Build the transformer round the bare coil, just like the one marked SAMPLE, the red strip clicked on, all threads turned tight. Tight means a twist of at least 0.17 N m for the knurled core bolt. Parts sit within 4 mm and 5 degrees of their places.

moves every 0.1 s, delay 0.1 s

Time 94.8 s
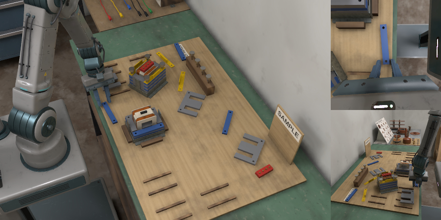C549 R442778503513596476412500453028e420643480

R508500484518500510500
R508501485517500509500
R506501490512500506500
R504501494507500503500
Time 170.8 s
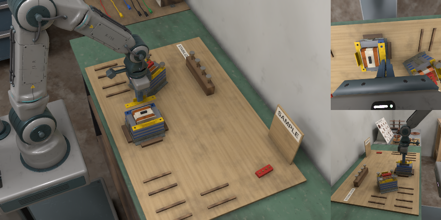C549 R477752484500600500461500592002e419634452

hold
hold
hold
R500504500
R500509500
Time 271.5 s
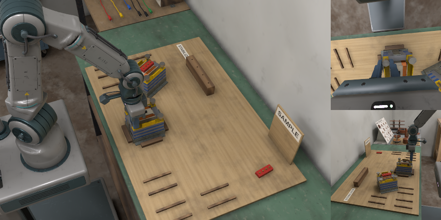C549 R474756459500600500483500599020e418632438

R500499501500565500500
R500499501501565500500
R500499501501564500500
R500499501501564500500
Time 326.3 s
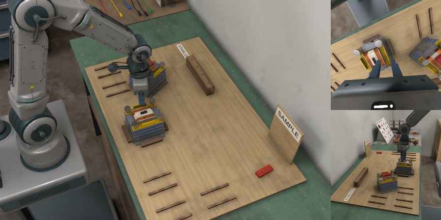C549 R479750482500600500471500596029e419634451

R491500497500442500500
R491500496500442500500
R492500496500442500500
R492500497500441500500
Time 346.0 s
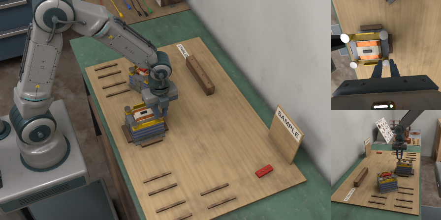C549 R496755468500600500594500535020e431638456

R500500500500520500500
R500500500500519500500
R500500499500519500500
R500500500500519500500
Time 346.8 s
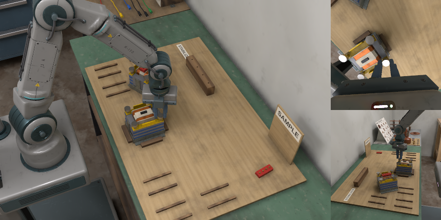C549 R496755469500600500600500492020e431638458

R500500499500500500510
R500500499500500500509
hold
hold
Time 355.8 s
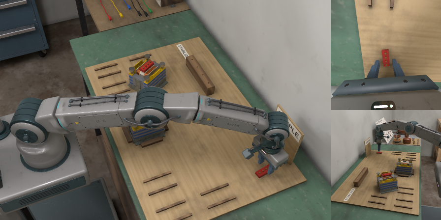C549 R582774426507600505447500585036e491702429

R500513500
R500508500
R500504500
hold
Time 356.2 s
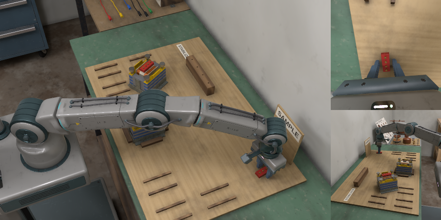C549 R582779426507600505447500585036e491704429

R500501500500500500464
R500500500
hold
hold
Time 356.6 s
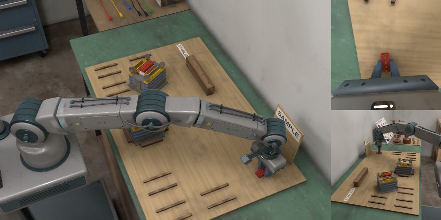C549 R582779426507600505447500585021e492704429

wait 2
R499491501
R495483502
R483479508500501500500
R469482515500502500500
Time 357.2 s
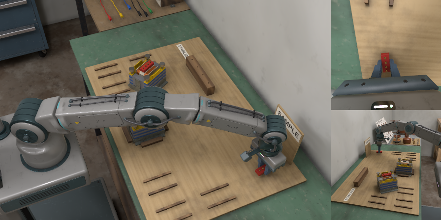C549 R580774427507600505448500585021e489696430

R455482521500502500500
R445481525499502500500
R439480528500502501500
R437480529500502501500
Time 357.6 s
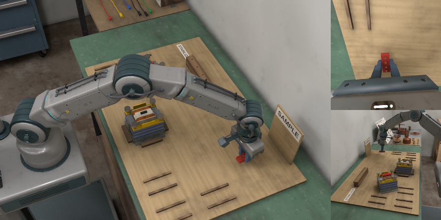C549 R560767437509600504450501587021e475669435

R438481528500503501500
R438482528500503501500
R438483528500503502500
R437484528
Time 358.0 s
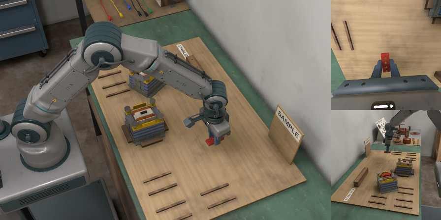C549 R535759448509600504454500589021e457650441

R437485528500502501500
R438485528500503501500
R438485528500503501500
R438487529500502501500
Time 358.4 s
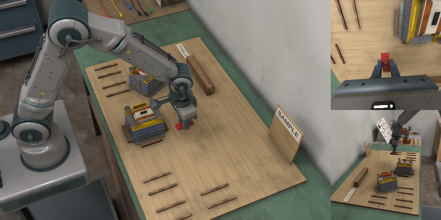C549 R510753459509600504457500590021e437639445

R438491528500502501500
R439496528500503501500
R450499523
R464499516500501501500
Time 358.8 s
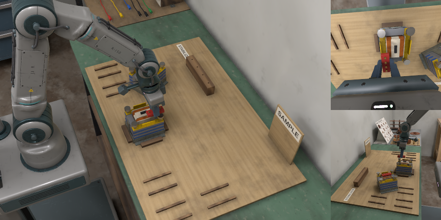C549 R486750470509600504460500592021e419633445

R481500508500501501500
hold
R499500501
hold
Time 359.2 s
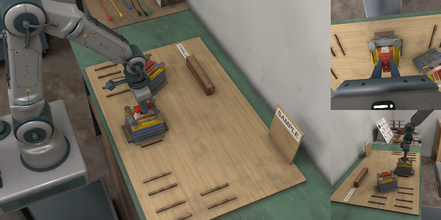C549 R482750473508600503461500592021e416632445

hold
R500504500
R499508499
R499509499
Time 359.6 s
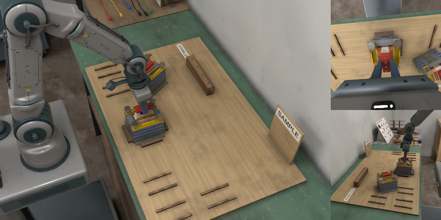C549 R481752472508600503461500592021e417633445

R500507500
R500505500
R500504500
R500503500
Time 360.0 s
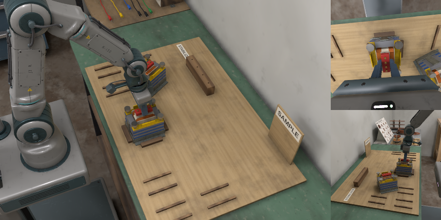C549 R481754472508600503461500592021e419633446

R500503500
R500502500
hold
hold
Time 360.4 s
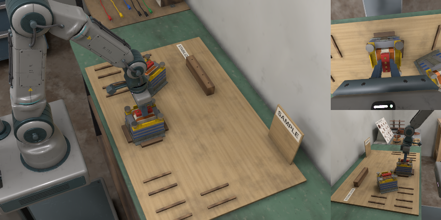C549 R481755472508600503461500592021e420633446

R500502500
R500505500
R500506500
R500506500
R500507500
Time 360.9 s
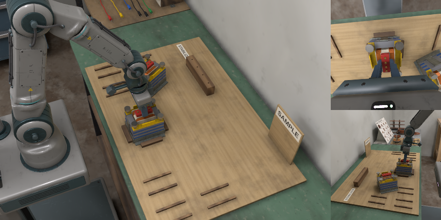C549 R481756472509600504461500592021e420633446

R500508500
hold
hold
R500504500
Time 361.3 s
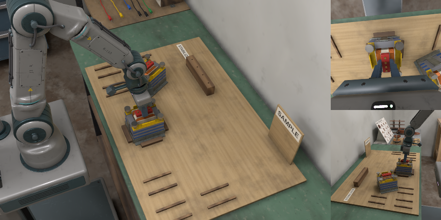C549 R481756472509600504461500592021e420633446

R500501500
R500499500
hold
R500498500
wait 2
R500499500
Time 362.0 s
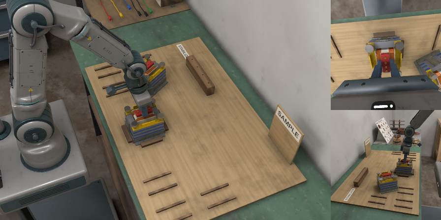C549 R481756472509600504461500592021e420633446

R500500500499500501523
hold
hold
R500500499500500500500
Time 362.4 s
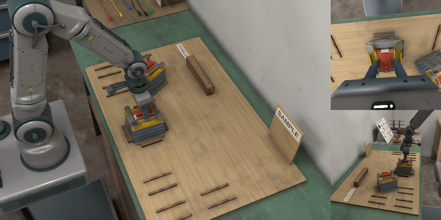C549 R481756473508600503461500592044e421633446

R500499499
R500492500
R499482500
R497465499500500501500
R495451498499500502500
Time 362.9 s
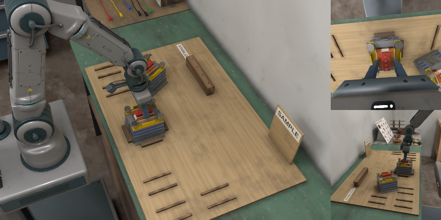C549 R481751472508600503461500592044e415632444

R491444496498500504500
R489447496498500506500
R490459496498500505500
R493473497499500504500
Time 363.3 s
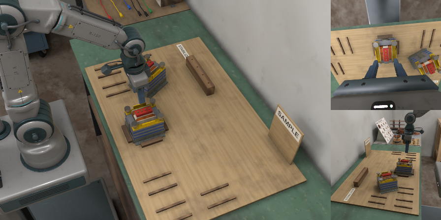C549 R477729471502600501461500592044e402631440

R496487498499500502500
R499495499
hold
hold
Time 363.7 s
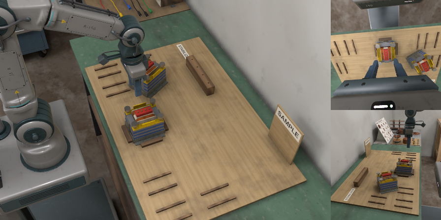C549 R476724470500600500461500592044e400631440

hold
hold
hold
hold
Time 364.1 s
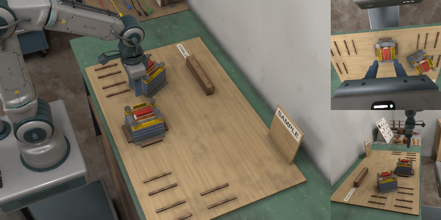C549 R476724470500600500461500592044e400631440

hold
hold
hold
hold
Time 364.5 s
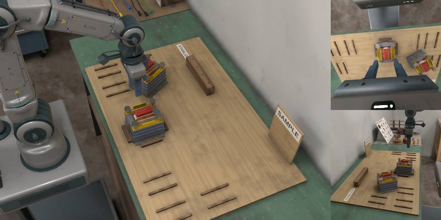C549 R476724470500600500461500592044e400631440

done
